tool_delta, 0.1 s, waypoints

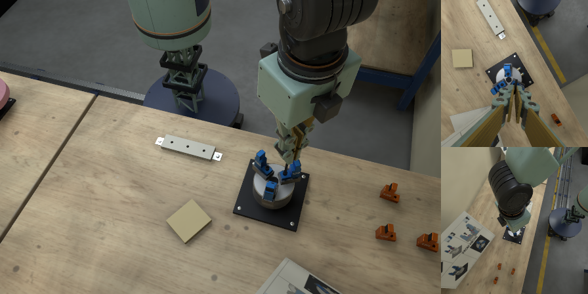R 100 584 351, -1 100 0, 85 0 53, 4. Camera 778, -5 85 53, 100 6 0

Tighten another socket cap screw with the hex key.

R500500500500499497496
